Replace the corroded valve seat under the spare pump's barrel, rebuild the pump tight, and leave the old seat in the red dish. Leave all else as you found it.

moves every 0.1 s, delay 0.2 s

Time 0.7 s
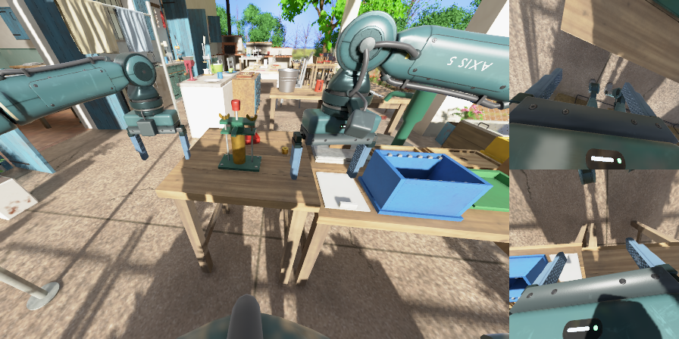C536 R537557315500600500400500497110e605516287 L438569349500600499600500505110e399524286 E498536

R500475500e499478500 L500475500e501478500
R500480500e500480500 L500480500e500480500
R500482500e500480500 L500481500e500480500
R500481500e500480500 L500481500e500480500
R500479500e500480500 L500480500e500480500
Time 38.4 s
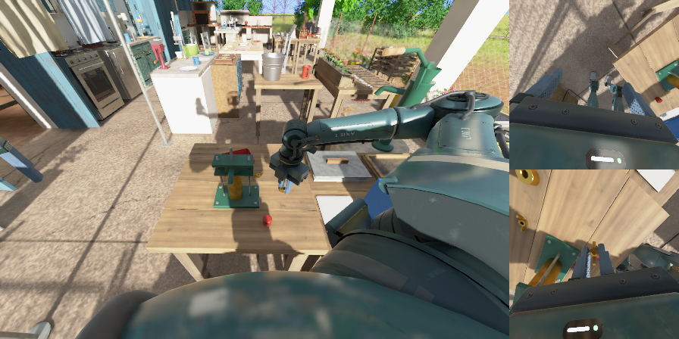C543 R528616338499600500570501428016e598540320 L380565296501600499581500558110e381520221 E465543

R509539479
R505535485
R502527492
R501518497e494508504
R500510499
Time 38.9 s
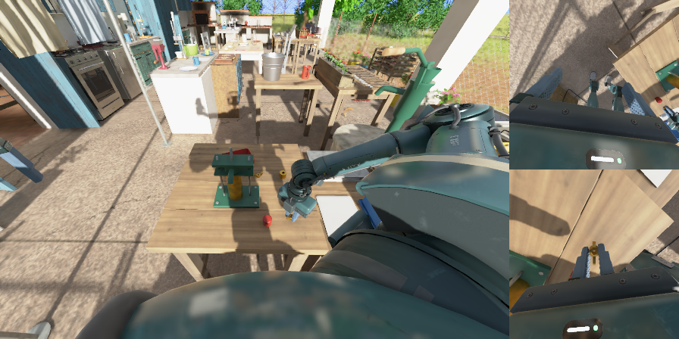C543 R534638326499600500570501429016e598544319 L380565296501600499581500558110e381520221 E465543

R500504500
hold
hold
R500500500
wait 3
R500500500500500500516
hold
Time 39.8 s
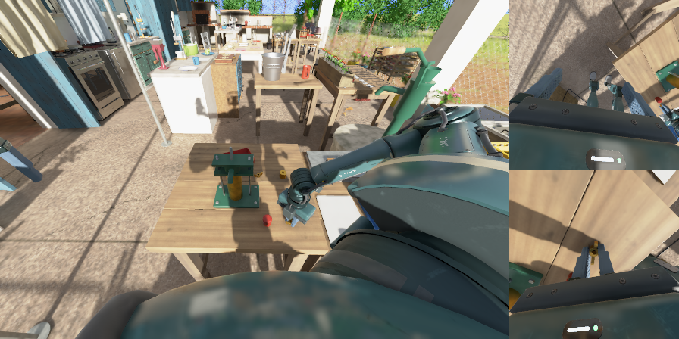C543 R534642325499600500570501429016e597546320 L380565296501600499581500558110e381520221 E465543

hold
hold
R500499501
R500493501
R499484501
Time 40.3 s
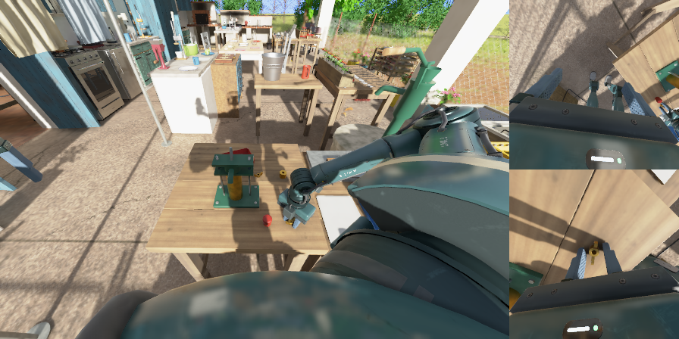C543 R534642325499600500570501429032e597546320 L380565296501600499581500558110e381519221 E465543

R496471502500498500500
R492460504500495500500
R487455507500492500500
R482454510500491500500
R479455512500490499500
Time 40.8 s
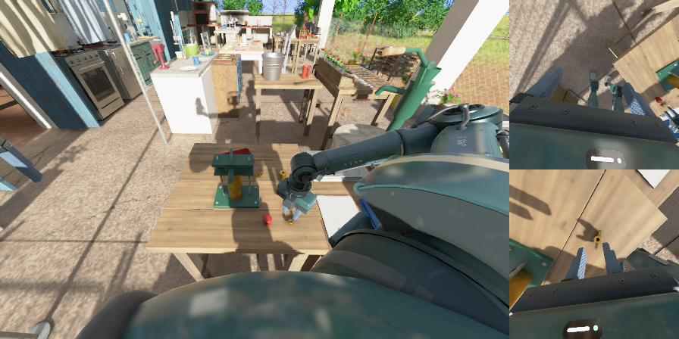C543 R532628326499600500573501432032e600544317 L380565296501600499581500558110e381519221 E465543

R477456513500489499500
R475457514500489500500
R474459515500489500500e478486517
R472460516500489500500e475483518
R471461516500489500500e474484517
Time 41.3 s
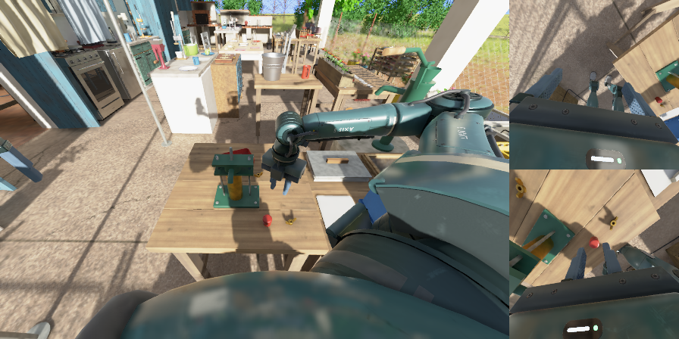C543 R519603333499600501585501448032e594540322 L380565296501600499581500558110e381520221 E465543

R469463517500489500500e469484517
R468465518500489500500e467484516
R465468520500489500500e464484515
R464472521500489500500e462485513
R462478522500490500500e461487511
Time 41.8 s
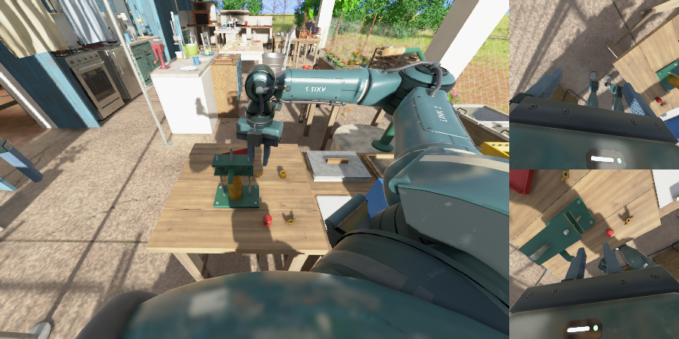C543 R503583343500600500594500467032e579531332 L380565296501600499581500558110e381520221 E465543

R462487521500492501500
R469501517500493501500
R480515512501495500500
R490527506501497500500
R497534502
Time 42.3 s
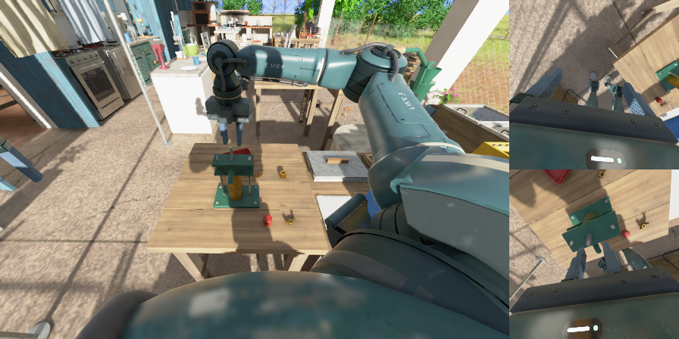C543 R484576353500600500599500483032e558525337 L380565296501600499581500558110e381519221 E465543

R500529501
R501519500
R500509499
R500503499
R500500500
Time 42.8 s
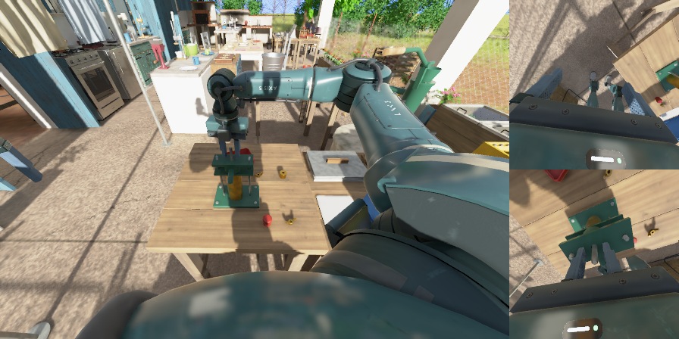C543 R483590354500600500599500485032e556531339 L380565296501600499581500558110e381519221 E465543

hold
R500500500500500500468
hold
hold
hold
hold
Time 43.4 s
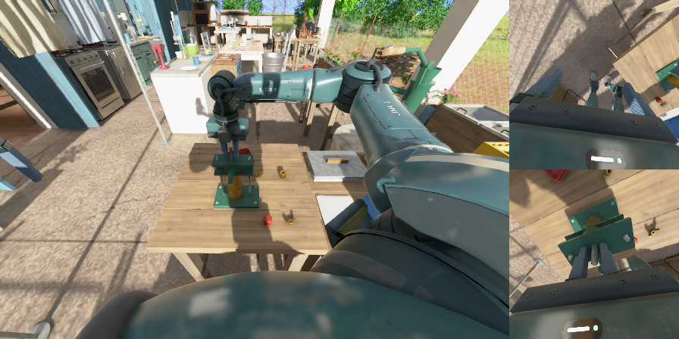C543 R483590354500600501599500485018e556531339 L380565296501600499581500558110e381519221 E465543

hold
R500499500
R500496500
R500491500
R500483500
R500475500
